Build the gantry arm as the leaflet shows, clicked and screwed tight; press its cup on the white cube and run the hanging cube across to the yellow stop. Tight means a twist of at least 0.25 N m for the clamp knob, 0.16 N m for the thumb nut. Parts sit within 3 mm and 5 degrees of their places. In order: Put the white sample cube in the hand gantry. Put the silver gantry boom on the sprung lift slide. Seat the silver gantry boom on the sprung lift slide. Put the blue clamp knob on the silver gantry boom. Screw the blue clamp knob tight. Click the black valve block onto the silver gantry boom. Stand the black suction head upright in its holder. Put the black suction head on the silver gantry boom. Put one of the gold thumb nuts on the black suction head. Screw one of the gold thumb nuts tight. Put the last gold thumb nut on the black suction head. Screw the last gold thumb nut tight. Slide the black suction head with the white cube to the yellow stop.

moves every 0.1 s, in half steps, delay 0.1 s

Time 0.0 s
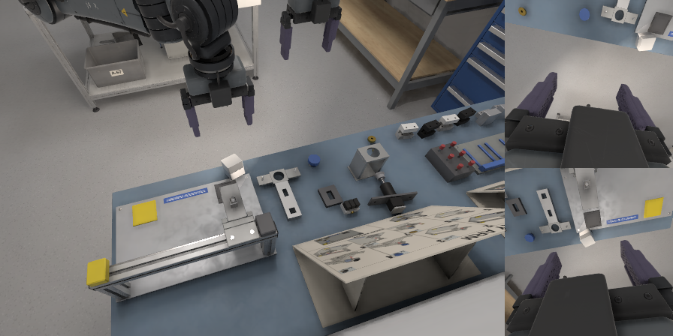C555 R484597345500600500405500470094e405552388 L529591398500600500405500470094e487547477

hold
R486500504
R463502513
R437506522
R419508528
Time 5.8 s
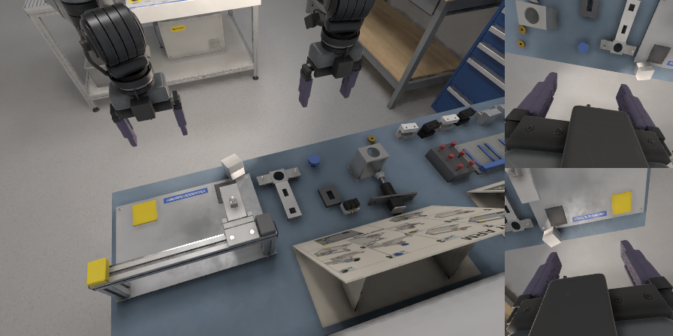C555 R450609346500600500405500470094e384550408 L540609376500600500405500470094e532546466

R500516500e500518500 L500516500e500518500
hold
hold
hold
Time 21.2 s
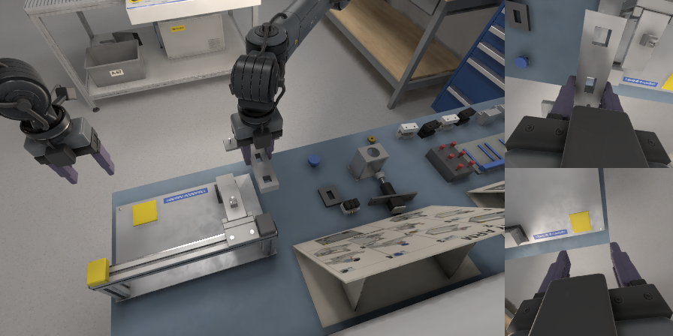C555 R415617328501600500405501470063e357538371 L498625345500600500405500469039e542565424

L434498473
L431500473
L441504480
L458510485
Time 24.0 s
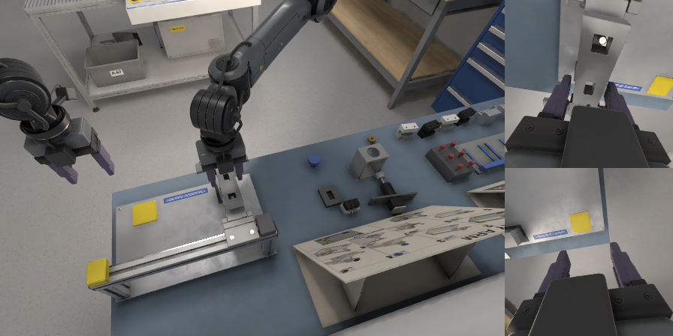C555 R415617328501600500405500470063e357538371 L482637339500600500405500470053e530565413

L504496485490500497500
L507496482487500497500
L507496482484500497500
L507494482485500496500
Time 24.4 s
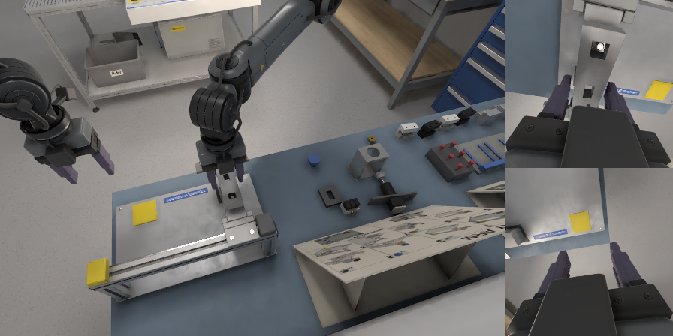C555 R415617328501600500405500470063e357538371 L483637336502600492405499469053e535565412

L507494482487500497500
L505496481487500497500
L506498487490500497500
L505498491494500498500
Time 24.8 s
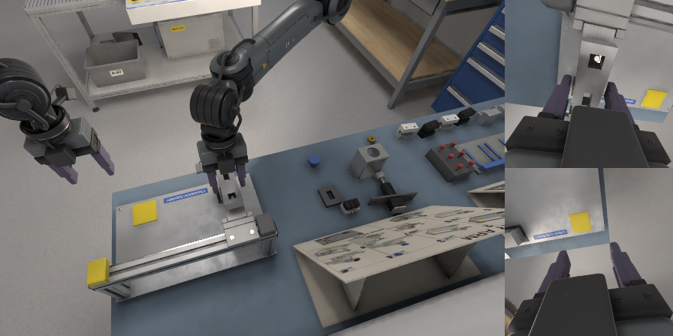C555 R415617328501600500405500470063e357538371 L485636332505598482405499470053e539565409

L500498497
hold
L500500500500500500460
L500500500500500500460
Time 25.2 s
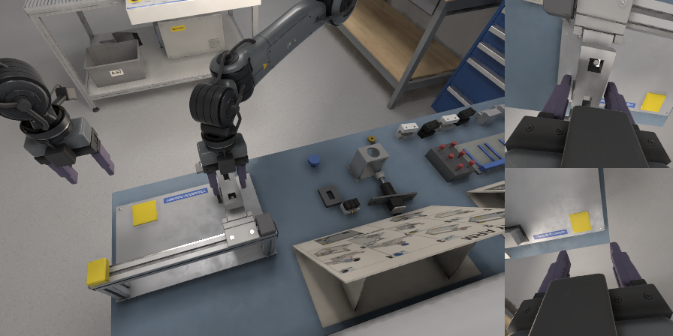C555 R415617328501600500405500470063e357538371 L485635332505598481405499470053e540565409

L500500500500500500460
hold
L500500500500500500460
L500500500500500500490
L500500500500500500490
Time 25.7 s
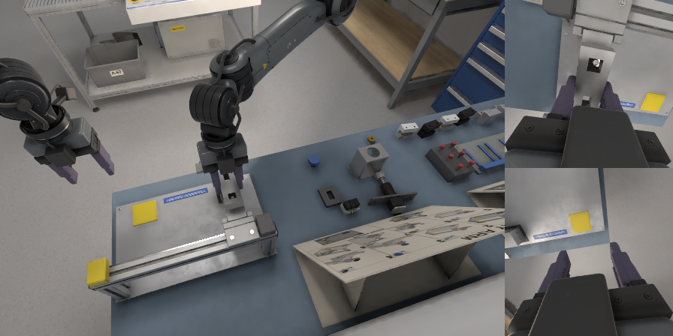C555 R415617328501600500405500470063e357538371 L485635332505598480405499470039e540565409

L500500500500500500490
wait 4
L500498500506500502500
L500496500512500505500
L500494500515500504500
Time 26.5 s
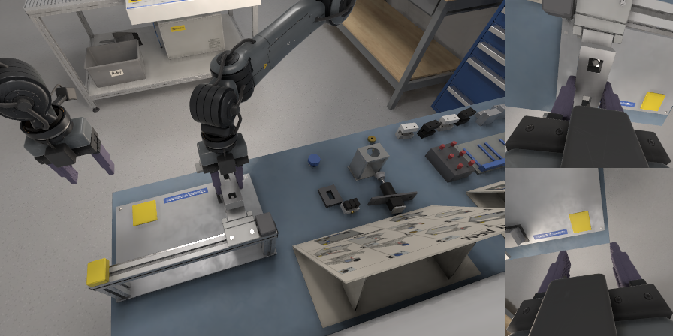C555 R415617328501600500405500470063e357538371 L485635332503599486405498470039e538565410

L500494500514500502500
L500494500513498503500
L500494500513498503500
L500494500513500503500
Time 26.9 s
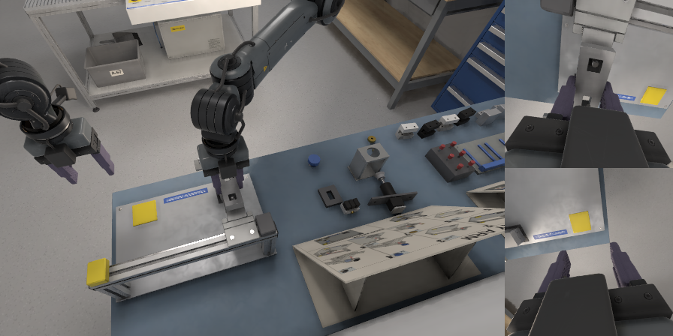C555 R415617328501600500405500470063e357538371 L485634332501600496405500469039e532565409

L500496500513500503500
L500502500509500502500
L500510500
L500512500
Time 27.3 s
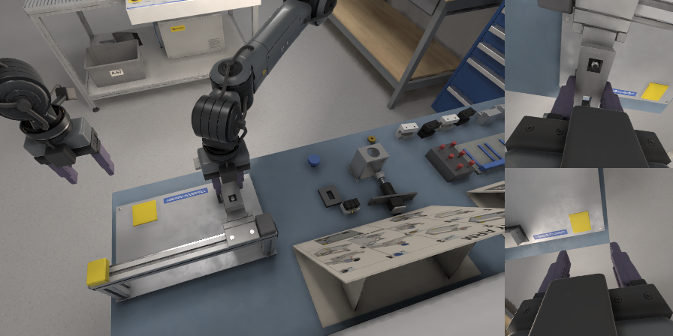C555 R415617328501600500405500470063e357538371 L485635332500600501405500469039e529565409

L500512500
hold
L500500500
hold
hold
L500502500500500500514
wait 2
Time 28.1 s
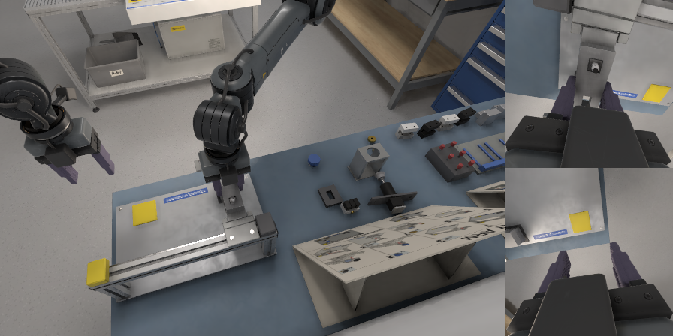C555 R415617328501600500405500470063e357538371 L485637332499600500405500470039e528565409

hold
hold
hold
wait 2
L500474500
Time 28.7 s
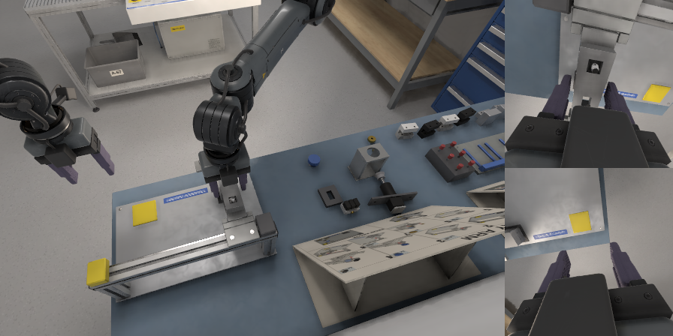C555 R415617328501600500405500470063e357538371 L485637332500600500405500469053e528565409

L503448500
L512434507500496500500
L527436520502490501503
L547476537503484500500
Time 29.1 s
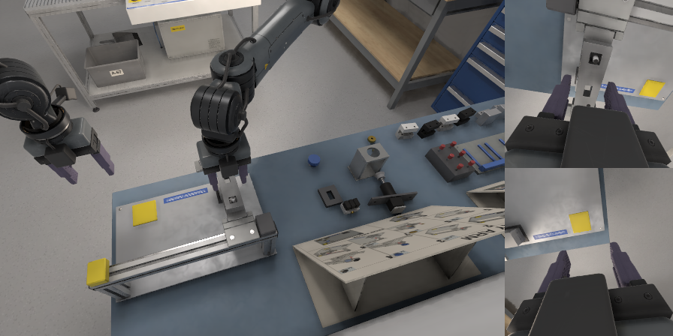C555 R415617328501600500405500470063e357538371 L488624334499600500406499466053e534565411

L563524550501480498500
L569548555500476500500
L569548555500476500500
L570548554500476500500
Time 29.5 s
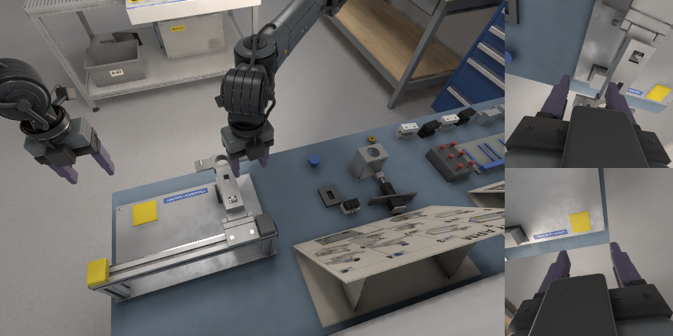C555 R415617328501600500405501470063e357538371 L502631345499600501413500451056e539565425

L570548554498478499500
L569550555500478497500
L570548554501478498500
L568548552500476500500
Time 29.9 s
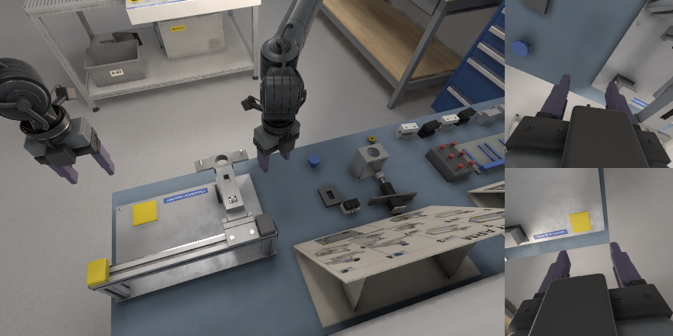C555 R415617328501600500405501470063e357538371 L518642357499600501423500437056e536562440

L570548554498476499500
L569548555498478499500
L568548552500478500500
L566546552500476500500e466488516
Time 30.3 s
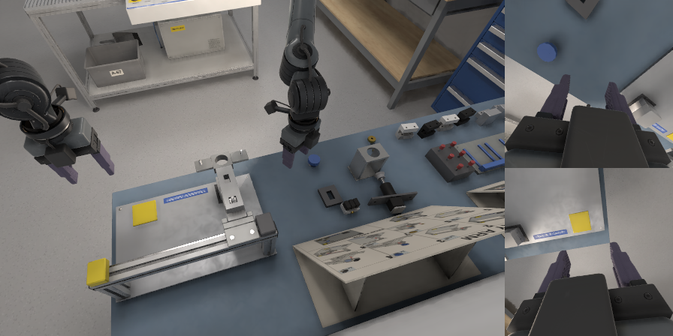C555 R415617328501600500405501470063e357538371 L531651367499600500434500425056e525558448

L565544550498478499500e475490508
L553536542500484497500e480494502
L535524527500488500500e487500497
L517512511500494500500e496500499
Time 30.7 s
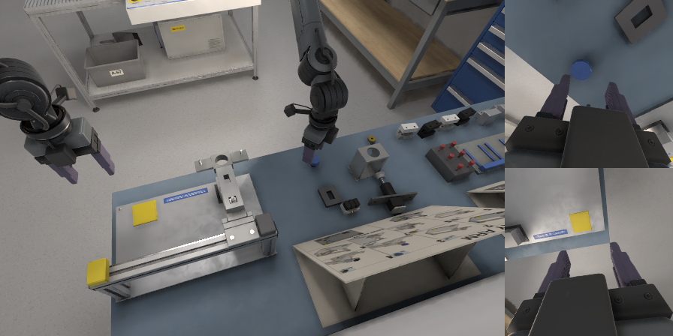C555 R415617328501600500405500470063e357538371 L544660377500600500445500416056e521556449

hold
hold
hold
L501514498
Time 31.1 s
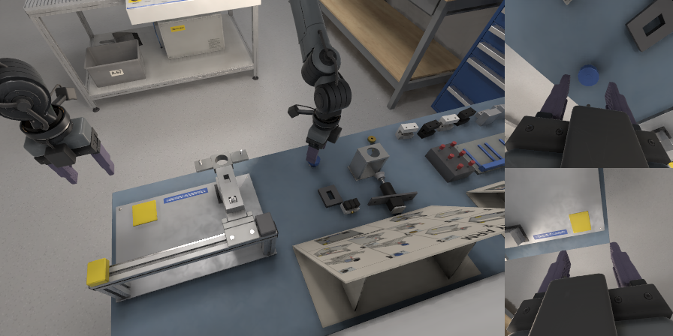C555 R415617328501600500405500470063e357538371 L545661378500600500447500415056e521556449

L503530500
L501536498
L500534500
L500530500
